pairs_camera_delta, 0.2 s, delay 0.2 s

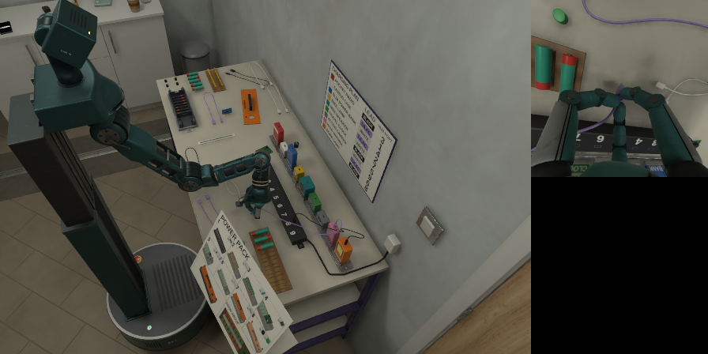R -45 130 1513, -17 58 80, -13 -81 57, 2, tips 0 -9 137, 9 5 154, -7 4 137. Base. Camera 1298, 1 -64 -77

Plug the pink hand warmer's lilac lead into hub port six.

grip=-2 thumb thumb_x=+0 thumb_y=+12 thumb_z=-10 index index_x=-6 index_y=-3 index_z=-2 middle middle_x=+16 middle_y=-9 middle_z=-15 | base forward=+0 left=+0 turn_left=+0.0
